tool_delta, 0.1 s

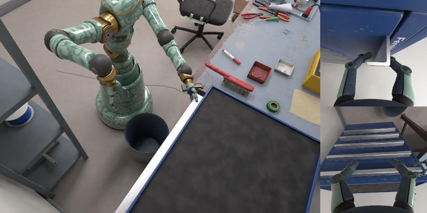R -95 672 433, 32 93 -19, 54 -1 84, 51, tips 0 -31 96, 0 31 97. L 199 754 500, 21 0 -98, 1 -100 0, 17, tips 0 21 97, 0 -7 97. Camera 848, 6 84 53, 100 -7 0

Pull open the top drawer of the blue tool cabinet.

R500500500500500500501t500500501i500500499 L500500500500500500495t500500500i500506500
